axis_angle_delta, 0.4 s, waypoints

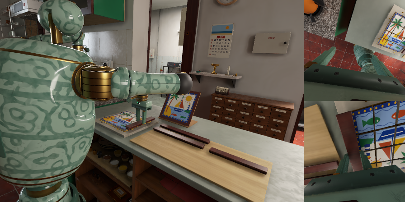R 467 -140 54, 0 0 -100, 12 99 0, 34. L 400 304 294, 0 0 -100, 0 -100 0, 110. Base. Camera -279 -662 413, 82 50 -26, 53 -84 6

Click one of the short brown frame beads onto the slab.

right position: 0.0 0.0 -1.5; rotation: 0.06 -0.68 -0.73 0.1; gripper: 2.1
left position: 0.0 0.0 0.0
base: 0.0 0.0 0.0
